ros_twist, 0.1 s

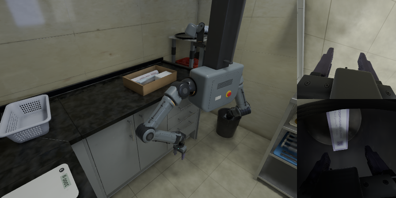R 198 -588 141, 28 -27 -92, 90 40 16, 85. L 17 233 274, 0 0 -100, -95 -32 0, 60. Base. Camera -652 806 1338, 77 -38 -51, -47 -88 -6

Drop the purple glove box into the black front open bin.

right_twist: {linear: {x: 0.002, y: -0.001, z: 0.206}, angular: {x: 0.00, y: 0.00, z: 0.00}}
right_gripper: {position: 0.085}
left_twist: {linear: {x: 0.000, y: 0.000, z: 0.000}, angular: {x: 0.00, y: 0.00, z: 0.00}}
left_gripper: {position: 0.060}
cmd_vel: {linear: {x: 0.000, y: 0.000}, angular: {z: 0.00}}
